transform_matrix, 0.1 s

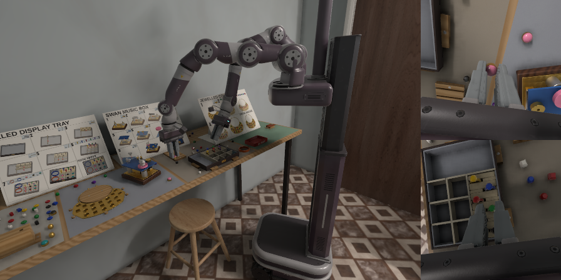R 424 138 85, 26 50 -83, 89 -46 0, 15. L 520 393 92, -1 0 -100, 46 89 -1, 17. Base. Camera -18 1133 497, 40 -84 -36, -91 -40 -7
right matrix: 0.384 0.886 0.260 0.424 0.733 -0.464 0.497 0.138 0.561 0.000 -0.828 0.085; gripper: 0.015
left matrix: -0.885 0.465 -0.009 0.520 0.465 0.885 -0.003 0.393 0.006 -0.007 -1.000 0.092; gripper: 0.017
base: 0.000 0.000 0.000

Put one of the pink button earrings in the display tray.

right matrix: 0.382 0.886 0.261 0.423 0.733 -0.463 0.499 0.138 0.563 0.001 -0.826 0.086
left matrix: -0.885 0.465 -0.008 0.519 0.465 0.885 -0.003 0.393 0.006 -0.007 -1.000 0.093; gripper: 0.000
base: 0.002 0.000 0.004
